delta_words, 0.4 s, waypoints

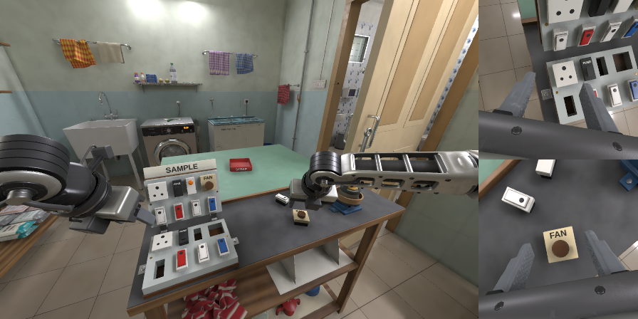R 206 334 415, 9 87 49, 98 0 -18, 67. L -229 256 272, 4 85 53, 100 0 -8, 59. Base. Camera 407, 0 39 92, 100 0 0

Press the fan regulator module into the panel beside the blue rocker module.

R down 37 away 4 tipaway 0 L right 0 B500500500
